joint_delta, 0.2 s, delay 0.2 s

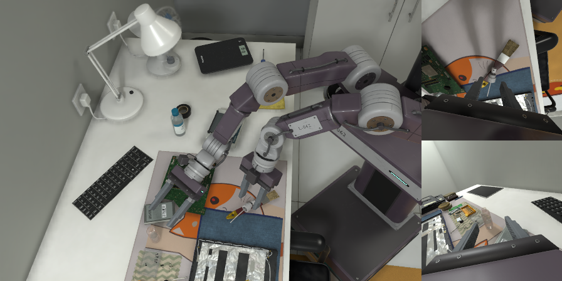R joints 16 71 78 143 41 19, 716 -280 65, 91 14 -38, 16 -99 0, 70. L joints -47 57 70 -26 43 73, 479 -157 61, 37 5 -93, -14 99 0, 45. Torso joints 581. Camera 810 236 1109, -29 -50 -82, -80 59 -8

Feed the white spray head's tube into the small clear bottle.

R500501500500501499500 L508549474483476523489
